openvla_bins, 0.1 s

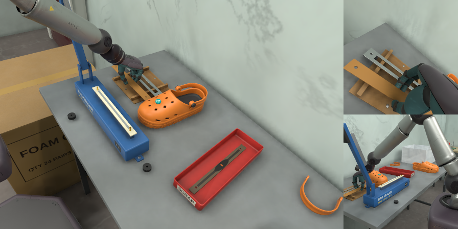R -162 -136 1011, -8 70 71, 79 -39 48, 23, tips 15 26 124, 24 64 125, 6 64 125, -10 40 58, -20 38 57. Camera 1468, 9 -71 -70

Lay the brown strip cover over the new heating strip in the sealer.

129 120 115 128 128 128 21 128 128 128 128 128 128 128 128 128 128 128 128 128 128 128
